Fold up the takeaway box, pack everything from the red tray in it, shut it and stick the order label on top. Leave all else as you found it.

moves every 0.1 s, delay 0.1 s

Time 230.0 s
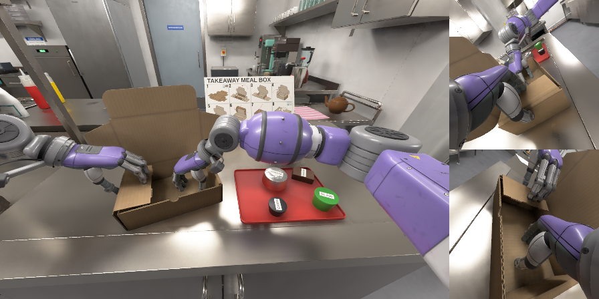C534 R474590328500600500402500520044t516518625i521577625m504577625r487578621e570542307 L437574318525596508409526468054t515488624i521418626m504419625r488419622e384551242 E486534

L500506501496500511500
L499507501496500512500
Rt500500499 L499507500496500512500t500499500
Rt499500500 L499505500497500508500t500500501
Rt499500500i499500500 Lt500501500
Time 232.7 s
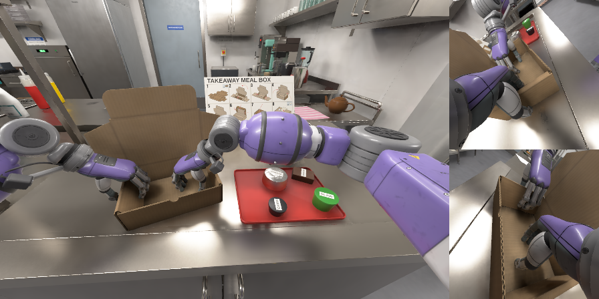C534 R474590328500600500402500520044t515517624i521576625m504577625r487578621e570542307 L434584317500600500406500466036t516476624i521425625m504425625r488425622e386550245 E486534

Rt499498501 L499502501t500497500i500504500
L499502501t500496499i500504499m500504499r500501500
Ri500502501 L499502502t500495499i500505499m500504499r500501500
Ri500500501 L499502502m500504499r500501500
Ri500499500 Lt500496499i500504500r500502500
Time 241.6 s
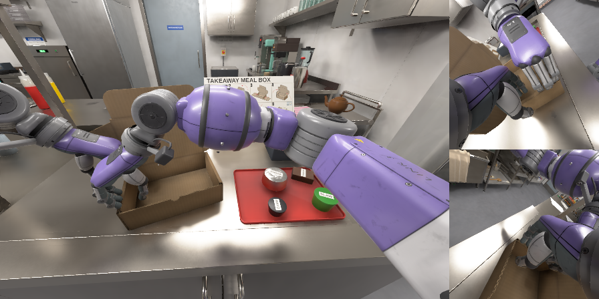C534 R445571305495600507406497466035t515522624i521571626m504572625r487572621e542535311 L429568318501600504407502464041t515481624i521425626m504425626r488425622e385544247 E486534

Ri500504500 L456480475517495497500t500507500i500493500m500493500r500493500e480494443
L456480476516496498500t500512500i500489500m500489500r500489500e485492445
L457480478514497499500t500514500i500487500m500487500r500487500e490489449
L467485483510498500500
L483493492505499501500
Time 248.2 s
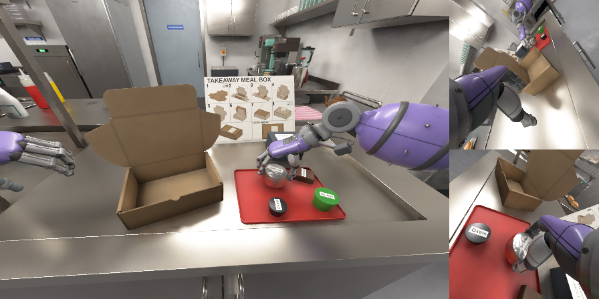C534 R540580336500600500406500533073t516507625i521597627m503593625r487593622e613537275 L405556306502594533410516460075t515498624i521408626m504408626r488408622e376538215 E486534

R500473500
R499487500
Rt499512499i499498500
hold
hold
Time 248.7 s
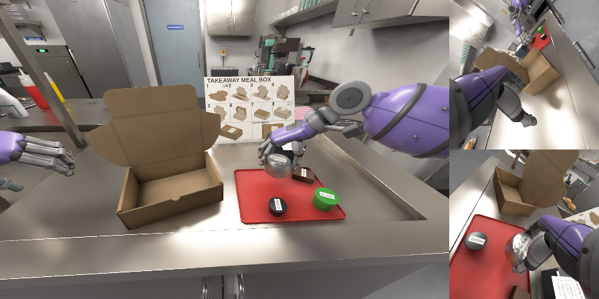C534 R540572336500600500406500533073t515506625i521596627m504592625r487591622e612535276 L405556306502594533410516460075t515498624i521408626m504408626r488408622e376538215 E486534

R492490499
R479475498500501500500
R468472497500506500500e487491517
R463483496500512500500e488492516
R460493496500517501500e485492517
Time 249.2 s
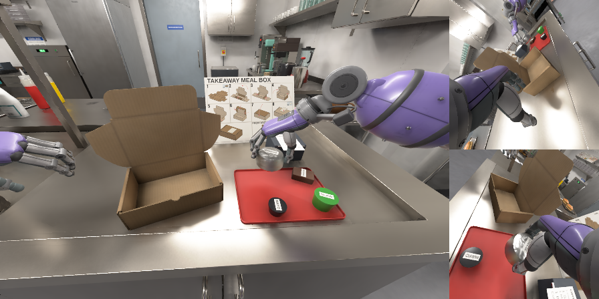C534 R531564335500600500408500538073t515507625i521596627m504593625r487591622e609534281 L405556306502594533410516460075t515498624i521408626m504408626r488408622e376539215 E486534

R461498495500518500500
R460495496500519501500
R461498495500519501500
R461496496500519501500
R460496495500519500500
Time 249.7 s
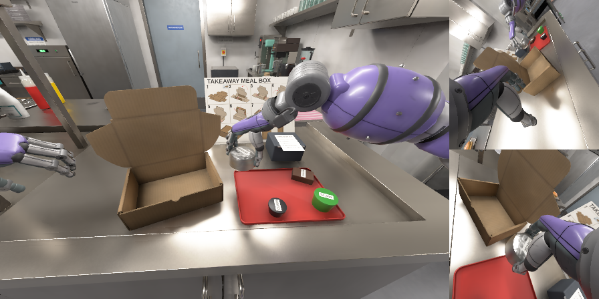C534 R511563333500600500424500566073t515507625i521596627m504593625r487591622e600531291 L405556306502594533410516460075t515498625i521408626m504408626r488408622e376539215 E486534

R460496495500519500500e463488525
R460497495500519500500
R461498496501518500500
R460500496501516500500
R463511496500512501500
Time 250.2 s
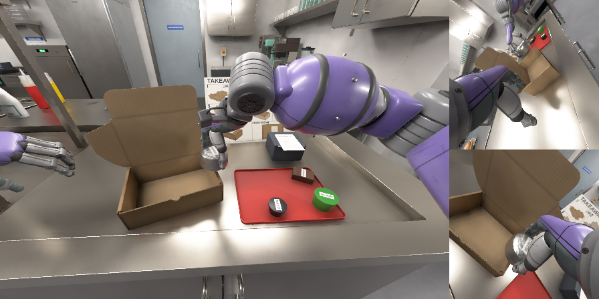C534 R491561331500600500450500586073t515507625i521596627m504593625r487591622e580526303 L405556306502594533410516460075t515498625i521408626m504408626r488408622e376539215 E486534

R468526496
R479541498i501498501m500491499e479518507
R491548499e492523503
R499544500e501521500
R501535499t499511500m500492500
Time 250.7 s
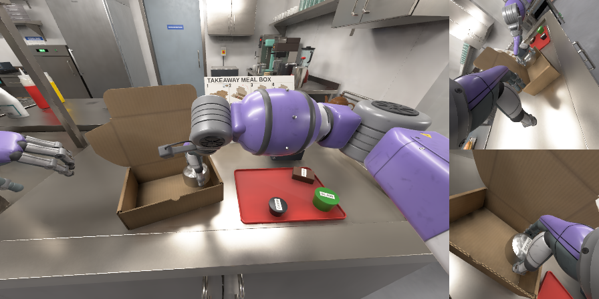C534 R479575330500600500457500590073t515507625i521597627m504592625r487591622e566531309 L405556306502594533410516460075t515498625i521408626m504408626r488408622e376538215 E486534

R500519500t500506500i500499500m500496500
R500509499t501500500i500501500m500501500
Rt500499500r500501500
Rt500499500i500503499m500502500r500502500
Rt500499500m500503500r500503500
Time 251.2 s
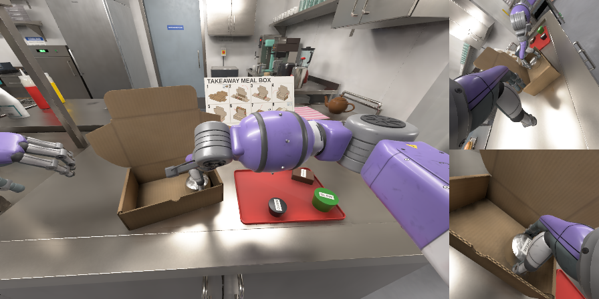C534 R479586330499600500456500590076t515504625i522597627m504593625r487591622e567537309 L405556306502594533410516460075t515498625i521408626m504408626r488408622e376539215 E486534

Rm500502500
hold
Ri500503499r500501500
Ri500504499
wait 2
R500479500i500499500
R502458501i500497501
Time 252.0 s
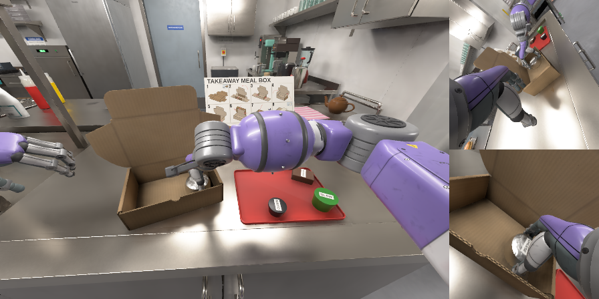C534 R479586330499600500456500590080t515503625i522600626m504596625r487595622e567537309 L405556306502594533410516460075t515498625i521408626m504408626r488408622e376539215 E486534

R511452505t500495500i500499500m500501500r500502500
R523460507t500494500i500501500e521477493
R535475501500497499500i500501499r500502500
R544486491500494500500
R549496483500493500500t500499500i500502499
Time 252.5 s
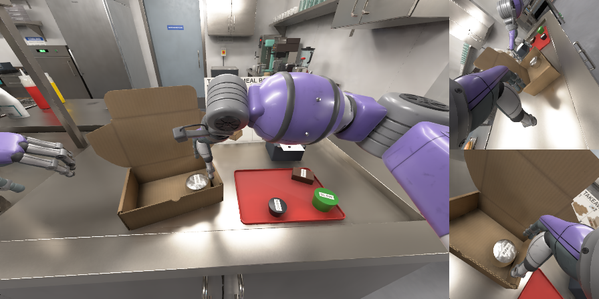C534 R488567331500600500455500589084t515498624i521597627m504596625r487597622e574528306 L405556306502594533410516460075t515498625i521408626m504408626r488408622e376539215 E486534

R550499480500492500500i500504498
R549500480499492499500i500505498
R550500481499492499500t500503500i500506498m500498500r500498500
R550501486499494500500i500501498
R551502491499496500500i500506498m500499500
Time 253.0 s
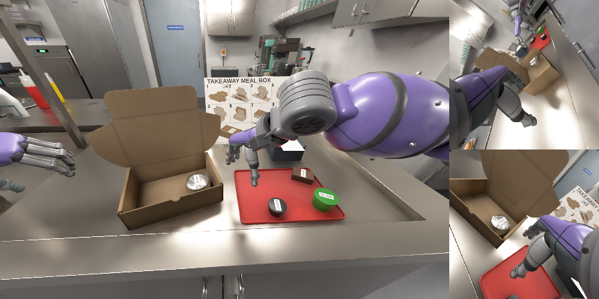C534 R513566322500600500443500582084t515497625i521596627m504596625r487597622e601530290 L405556306502594533410516460075t515498625i521408626m504408626r488408622e376539215 E486534

R552503495499497499500t500507501i500501500m500498500
R553503496500497499500t500499500i500500499m501500500
R553503497500497500500t500498500i500496500
R554504497i500498499
R553503497499498500500t500499500i500501500m500499500e517503451
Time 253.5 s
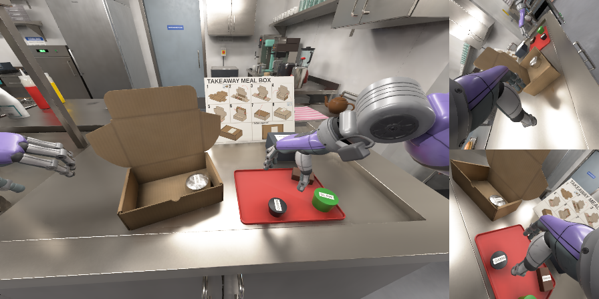C534 R537567318500600500438500579079t515501625i521597626m504594625r487595622e620532263 L405556306502594533410516460075t515498625i521408626m504408626r488408622e376539215 E486534

R552503497500497499500t500506501i500499501m500498500e513505454
R553503497500497500500t500500499i500498500m499500500e508505457
R550503497500498500500t500502500i500498500m500499500e505503463
R532503498t500506500i500496500m500498500
Rt500498500i500500499m500501500
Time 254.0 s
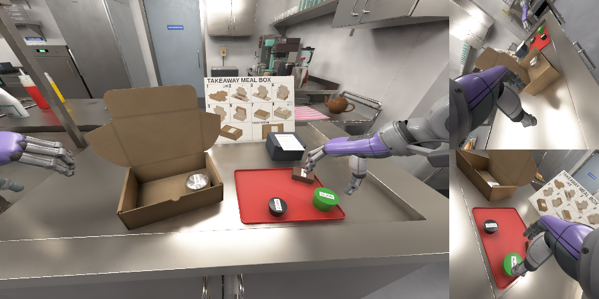C534 R564568317499600500435499576077t515502625i521595626m504594625r487595622e625533239 L405556306502594533410516460075t515498625i521408626m504408626r488408622e376539215 E486534

R501500500
hold
R500503500
R499521501
R499539501
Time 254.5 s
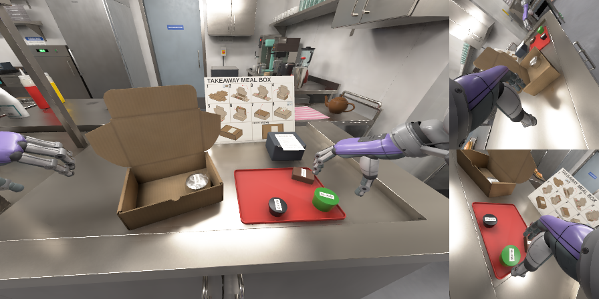C534 R570568316499600500435500576079t515500625i521594625m504594625r487595622e626534237 L405556306502594533410516460075t515498625i521408626m504408626r488408622e376538215 E486534

R499544500
R500535499500499500500
R500521499
hold
hold
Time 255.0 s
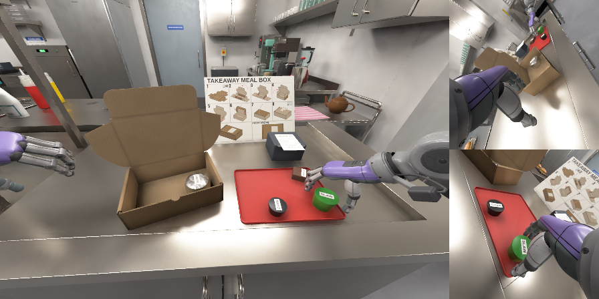C534 R569585316500600500434500575080t515500625i521595625m504594625r487595622e626533236 L405556306502594533410516460075t515498624i521408626m504408626r488408622e376539215 E486534

Rt500502500i500495501m500497500r500498500
Rt500504500i500493501m500495500r500496500
Ri500494500m500495500r500496500
Rt500504500i500496500m500495500r500496500
Rt500503500i500496500m500495500r500496500
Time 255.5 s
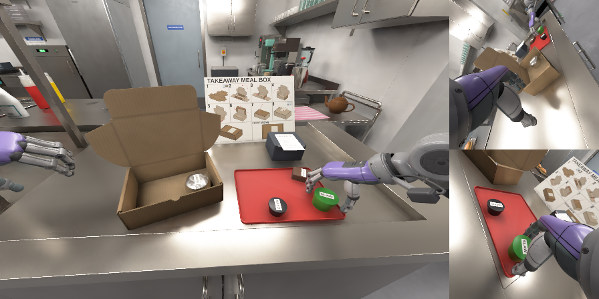C534 R569586316500600500434500575073t515502625i521589626m504591625r487592622e626533236 L405556306502594533410516460075t515498624i521408626m504408626r488408622e376539215 E486534

Rt500503500i500495500m500495500r500496500
Rt500503500m500495500r500495500
Rt500504500i500496500m500495500r500495500
Ri500495500m500495500r500495500
Rt500504500i500495500m500495500r500495500
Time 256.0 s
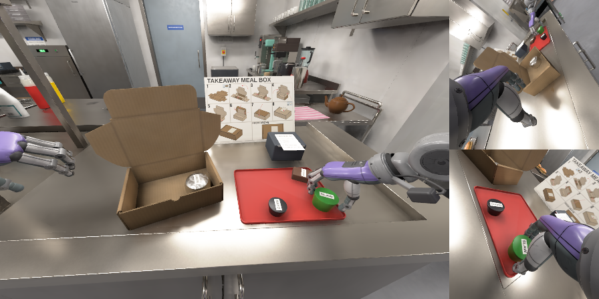C534 R569586316500600500434500575061t515507625i521583625m504583625r487586622e626533236 L405556306502594533410516460075t515498625i521408626m504408626r488408622e376539215 E486534

Rt500504500i500495500m500495500r500495500
Rt500504500i500495500m500495500r500495500
Rt500504500i500498500m500495500r500495500
Rt500499500i500500499m500495500r500495500
Rm500495500r500494500
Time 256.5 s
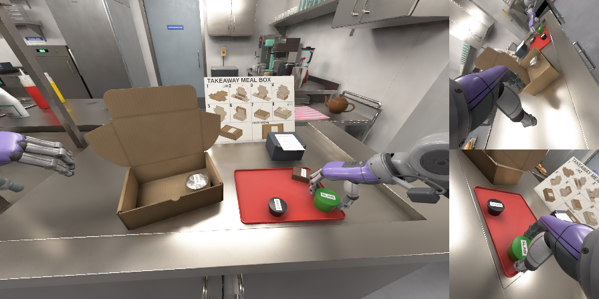C534 R569586316500600500434500575049t515512625i521577626m504574625r487577622e626533236 L405556306502594533410516460075t515498625i521408626m504408626r488408622e376539215 E486534

Rt500505500i500496500m500499500r500494500
Rt501512499i500494500m500499499
Rt501518498i500492499m500498499
R500498500i500492499
R500487500t501516498i499489499m500494499r500498500
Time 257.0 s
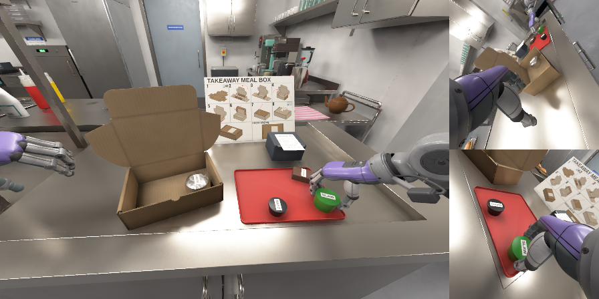C534 R569586316500600500434500575047t515513625i521576625m504573626r487570622e626533236 L405556306502594533410516460075t515498625i521408626m504408626r488408622e376539215 E486534

R500474500i499489498e500503500
R500466500m500494498
R500467500
R500480500
hold
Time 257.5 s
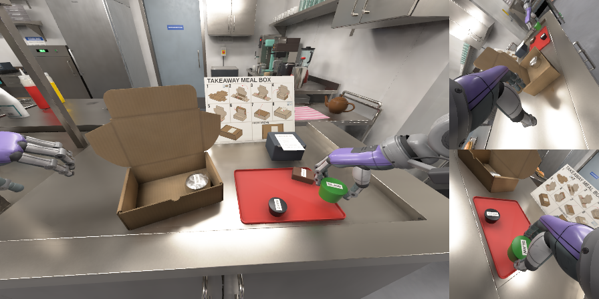C534 R569574316500600500434500575046t515513624i521576625m504572625r487568622e626533237 L405556306502594533410516460075t515498625i521408626m504408626r488408622e376539215 E486534

hold
hold
R484484502500501500500
R468471504
R453475507500502500500
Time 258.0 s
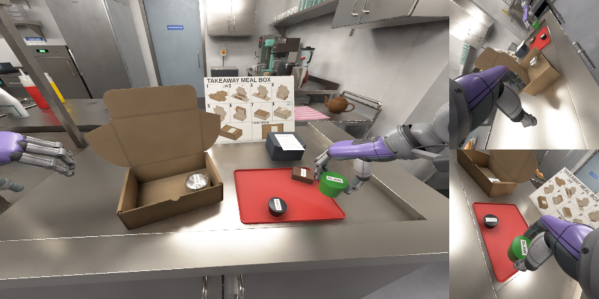C534 R565568317500600500435500576046t515513624i521576625m504572625r487568622e625533239 L405556306502594533410516460075t515498625i521408626m504408626r488408622e376539215 E486534

R446489508500504500500
R443497508500504500500
R442497508500504500500
R444497507500505500500e474495557
R443498507500505501500e469493555
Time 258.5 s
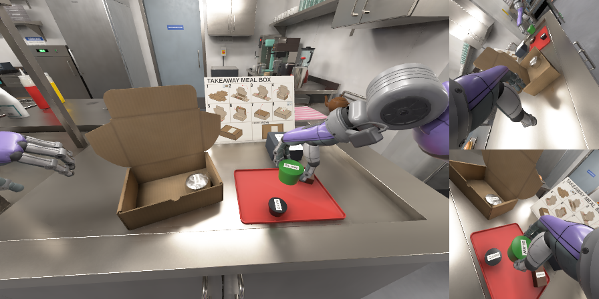C534 R538563321500600499440501580046t515513624i521576625m504572625r487568622e619532264 L405556306502594533410516460075t515498624i521408626m504408626r488408622e376539215 E486534

R443497507501504501500e462492553
R442498508501504500500e454494553
R442497508501505500500e452492548
R442498508500505501500
R442497507500504501500
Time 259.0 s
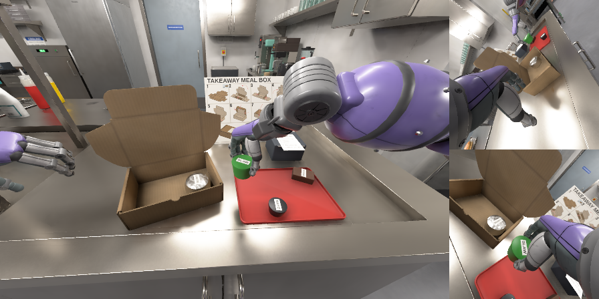C534 R509562325500600500447500585046t515513624i521576625m504572625r487568622e599528292 L405556306502594533410516460075t515498625i521408626m504408626r488408622e376538215 E486534

R443498507500504500500
R443498507500505500500
R443498508501505500500e442491520
R443497507501504500500e442490515
R445500507501504501500e445495509
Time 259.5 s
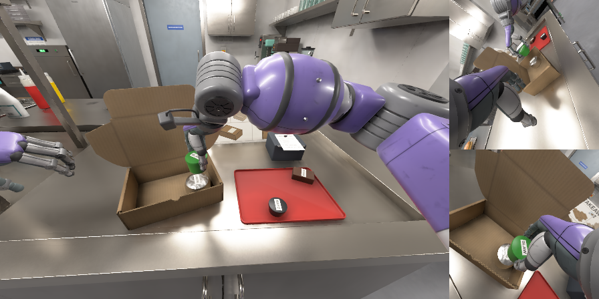C534 R479561329500600500454501589046t515513624i521576625m504572625r487568622e569524307 L405556306502594533410516460075t515498625i521408626m504408626r488408622e376538215 E486534

R452514503e453504506
R464531500
R480548498
R494551500
R500545500
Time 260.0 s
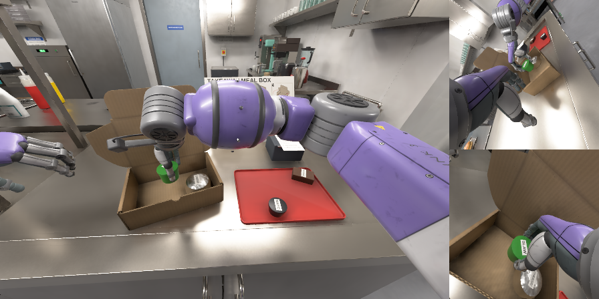C534 R460575330500600500456500590046t515513624i521576625m504572625r487568622e548529311 L405556306502594533410516460075t515498625i521408626m504408626r488408622e376539215 E486534

R501530500t500512499i500492499m501497500e501514500
R501515500500500500500t500504500i500497500m500499500
Rt500499500i500501500m500501500r500501500
Rt500499500i500501500r500502500
Rt500499500i500502500m500502500r500503500
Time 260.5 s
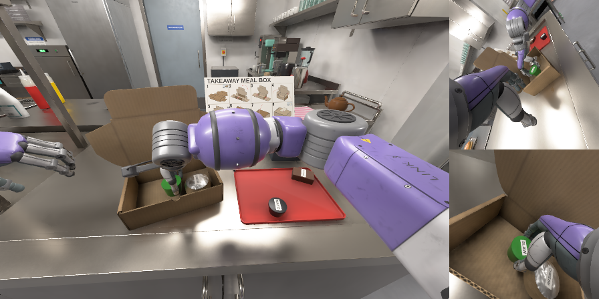C534 R460586330500600500456500590048t515512625i521577626m504573626r487568622e548536311 L405556306502594533410516460075t515498625i521408626m504408626r488408622e376539215 E486534

Rt500498500i500502500m500502500r500503500
Rt500495500i500505500m500507500r500507500
Rt501493500i500508500m500512500r500514500
Rt500497500r500514500
Rr500510500
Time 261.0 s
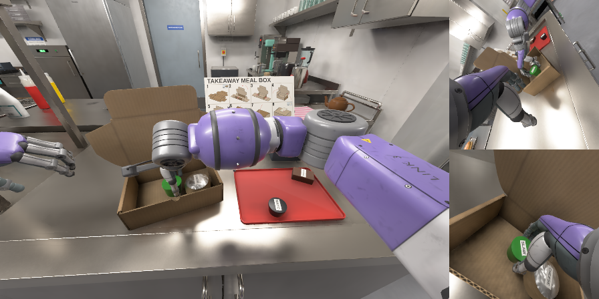C534 R461586330500600500456500590063t515506625i521584626m504584626r487580622e548536311 L405556306502594533410516460075t515498625i521408626m504408626r488408622e376539215 E486534

Rt500501500
hold
hold
R500477500
R502456499
R514449498
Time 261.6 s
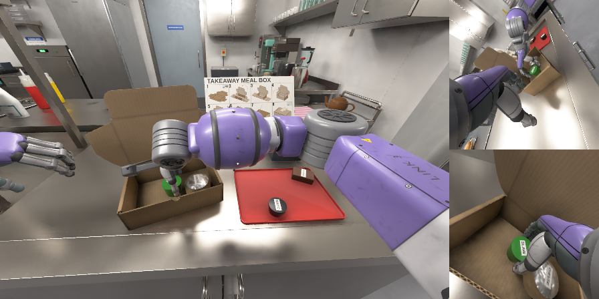C534 R461583330500600500456500590065t515506625i521586626m504587626r487587622e548535311 L405556306502594533410516460075t515498625i521408626m504408626r488408622e376539215 E486534

R530461496500501500500e526477497
R543476500500507500500
R548489505500514500500
R549498507499519499500
R549499508499520499500
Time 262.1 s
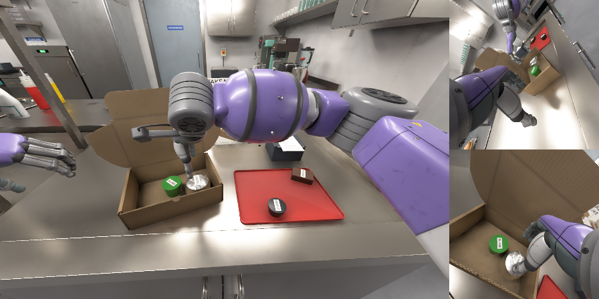C534 R473567330499600501462499592065t515506625i521586626m504587626r487587622e560526310 L405557306502594533410516460075t515498625i521408626m504408626r488408622e376539215 E486534

R549500508499520500500e531497491
R551501509500521500500 Le500503501
R549500509500520499500
R549501509499519499500i500501500m500501500r500501500
R551499509500516499500e534499484
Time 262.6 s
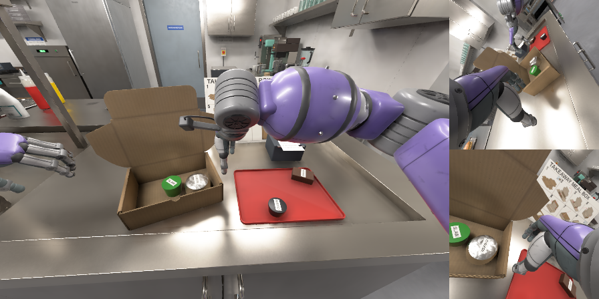C534 R501566334499600500500500600065t515506625i521586626m504587626r487587622e577526305 L405556306502594533410516460075t515498625i521408626m504408626r488408622e376539215 E486534

R555502508500513499500i500501500e539500479
R555502508500510500500
R557504509500510500500
R556504509500509499500
R556503508500508499500
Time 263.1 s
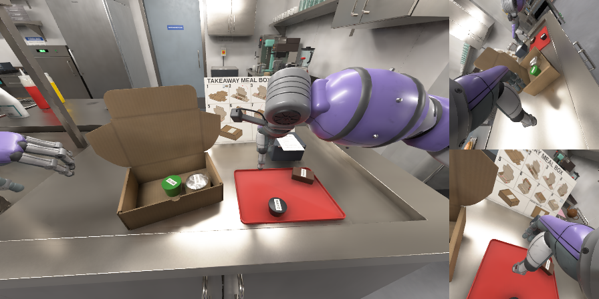C534 R529566338499600500523500597066t515506625i521587626m504588626r487588622e596528294 L405556306502594533410516460075t515498625i521408626m504408626r488408622e376539215 E486534

R556503508500508500500
R557503508500509500500
R557503509500509499500
R553503508500508499500
R533502505500505500500
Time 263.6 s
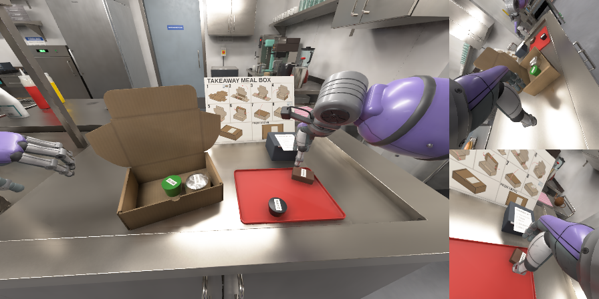C534 R558568342500600500538500593066t515506625i521587626m504588626r487588622e612531277 L405556306502594533410516460075t515498625i521408626m504408626r488408622e376539215 E486534

R513500501
R501500500
hold
R499502500501500499500t500501500i500499500m500499500r500499500
R497511499505501497500t500503500i500498500
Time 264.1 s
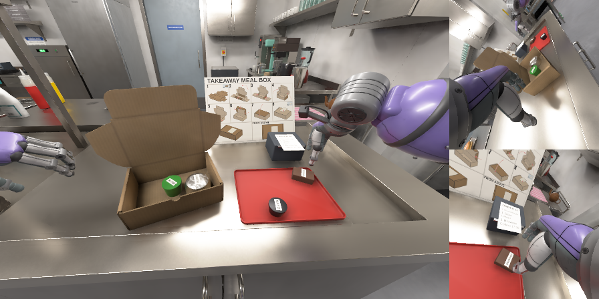C534 R567568343500600500542500591066t515506625i521587626m504588626r487588622e615532273 L405556306502594533410516460075t515498625i521408626m504408626r488408622e376539215 E486534

R494522498509501495500t500501500i500499500
R495531498508501496500t500504500i500498500m500498500e501506499
R497536499505500498500t500499500i500501500m500499500e502505498
R499535500i500501500
R500530499i500501500
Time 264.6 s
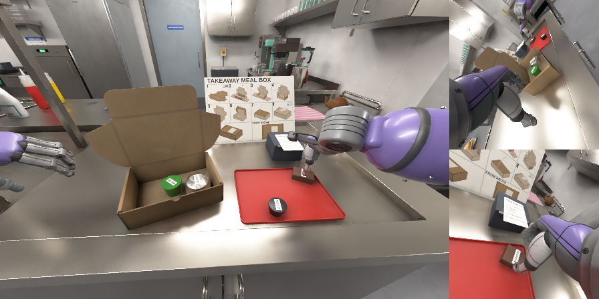C534 R566578343505599510543489590062t515509625i521586626m504586626r487587622e615534272 L405556306502594533410516460075t515498625i521408626m504408626r488408622e376539215 E486534

R500518500
hold
hold
R500500500t500502500i500498500m500497500r500498500
Rt500504500i500496500m500495500r500496500
Ri500496500m500495500r500496500
